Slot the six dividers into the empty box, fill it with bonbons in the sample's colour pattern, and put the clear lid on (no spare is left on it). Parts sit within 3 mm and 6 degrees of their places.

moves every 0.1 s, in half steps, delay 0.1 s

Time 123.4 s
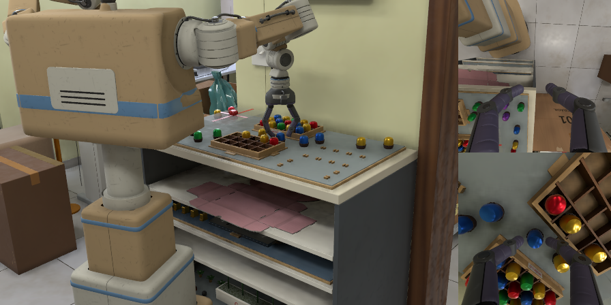C519 R537625661500600500400500498034t500474646i500525647e544533611 L400590681500600500422500563035t500526647i500475646e348504678

R499498496
hold
Rt500505500i500494500
hold
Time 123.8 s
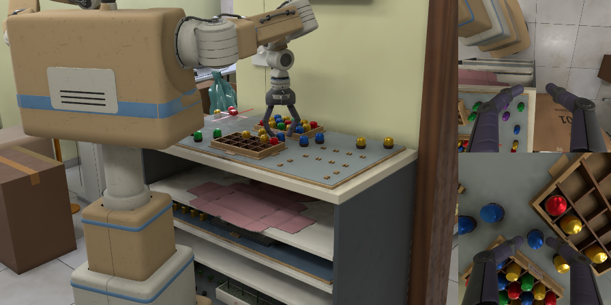C519 R537625661500600500400500498034t500474646i500525647e544533611 L400590681500600500422500563035t500526647i500475646e348504678

Rt500505500i500494499
Rt500505500i500494499
Rt500501500i500496499
Rt500504498i500492497
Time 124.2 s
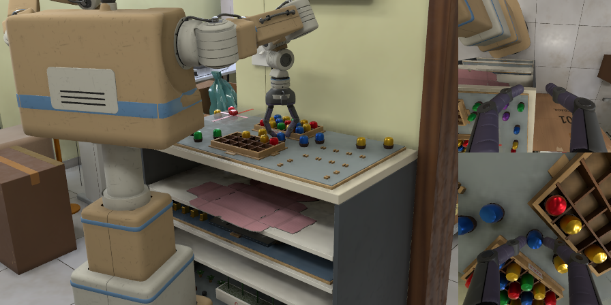C519 R537625661500600500400500498024t500480646i500520647e544533611 L400590681500600500422500563035t500526647i500475646e348504678

R499484498
R497460497t500505498i500492498
R483442496i500493499e493464501
R462442495t500505499e490460501
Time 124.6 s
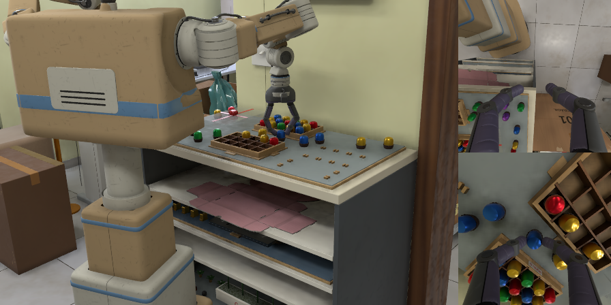C519 R537621661500600500400500498022t500479646i500519646e544529611 L400590681500600499422500563035t500526647i500475646e348504678

R434458496e478468514
R405478493e470474520
R393492494
R390500491
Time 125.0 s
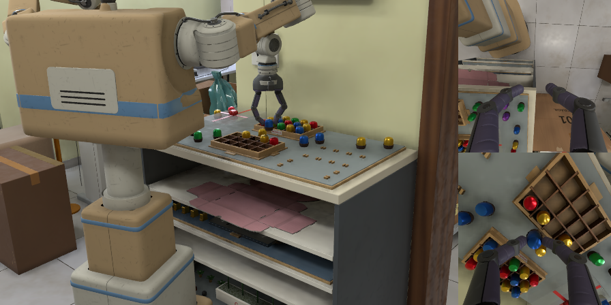C519 R522614660500600500400500498022t500480646i500519647e539523614 L400590681500600499422500563035t500526647i500475646e348504678

R405500493
R430500494
R458498494
R483498496
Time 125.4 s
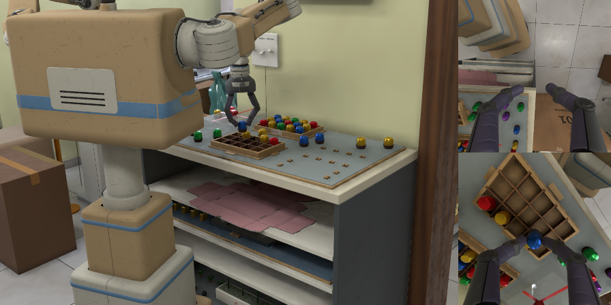C519 R504614659500600500400500498022t500480646i500519647e533524618 L399590681500600499422500563035t500526647i500475646e348504678

hold
hold
hold
R500516497
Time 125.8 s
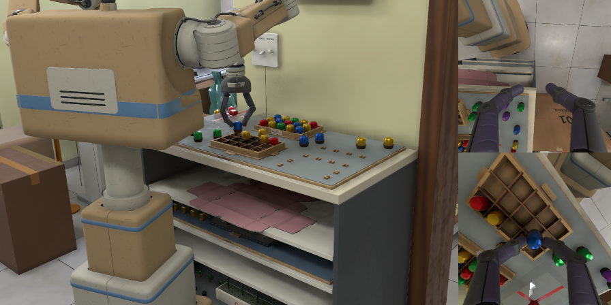C519 R503614659500600500400500498022t500480646i500519647e533524619 L399590681500600499422500563035t500526647i500475646e348504678

R500532497
R500540494
R502532496
R500526497
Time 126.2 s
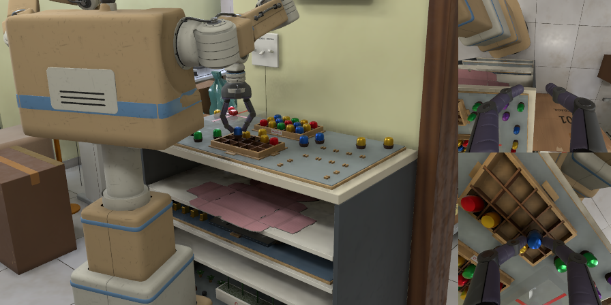C519 R503621659500600500400500498022t500480646i500519647e533529620 L399590681500600499422500563035t500526647i500475646e348504678

R500518497
hold
hold
hold
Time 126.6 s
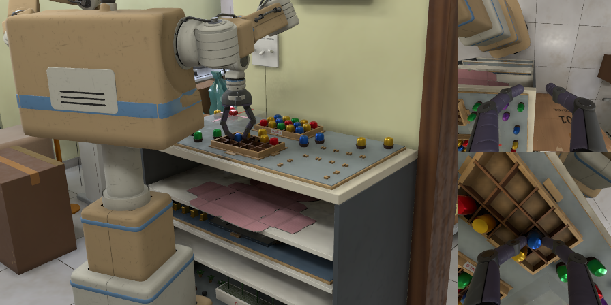C519 R503624659500600500400500498022t500480646i500519647e533531620 L399590681500600499422500563035t500526647i500475646e348504678

Rt500502499i500497499
Rt500501500i500499500
Rt500498500i500502500
Rt500496500i500504500
hold
Rt500499500i500504500
